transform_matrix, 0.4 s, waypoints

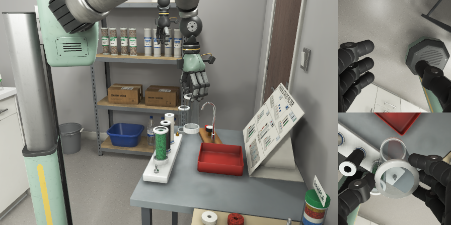R 442 -218 1148, 4 -5 -100, 30 -95 6, 49, tips 0 -31 144, 23 25 145, 0 36 147, -23 29 146. L 523 549 1253, 0 -1 -100, 11 -99 1, 52, tips 0 36 145, 23 -33 147, 0 -34 146, -23 -34 146. Base. Camera 125 -1115 1429, 24 91 -34, 97 -25 0
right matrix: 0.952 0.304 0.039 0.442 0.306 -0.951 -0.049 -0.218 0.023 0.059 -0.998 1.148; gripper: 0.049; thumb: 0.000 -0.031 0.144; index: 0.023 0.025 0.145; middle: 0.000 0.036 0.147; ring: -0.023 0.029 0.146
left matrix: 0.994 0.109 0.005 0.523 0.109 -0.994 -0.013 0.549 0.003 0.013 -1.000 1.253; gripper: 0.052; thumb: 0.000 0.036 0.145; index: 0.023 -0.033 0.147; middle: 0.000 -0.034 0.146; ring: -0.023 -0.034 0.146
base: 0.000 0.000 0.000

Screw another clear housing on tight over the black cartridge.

right matrix: 0.445 0.893 0.060 0.377 0.895 -0.446 -0.011 -0.133 0.017 0.058 -0.998 1.174; gripper: 0.034; thumb: 0.000 -0.006 0.136; index: 0.023 0.016 0.143; middle: 0.000 0.014 0.142; ring: -0.023 0.016 0.143
left matrix: 0.994 0.109 0.005 0.523 0.109 -0.994 -0.013 0.549 0.004 0.014 -1.000 1.253; index: 0.023 -0.034 0.147; ring: -0.023 -0.033 0.147
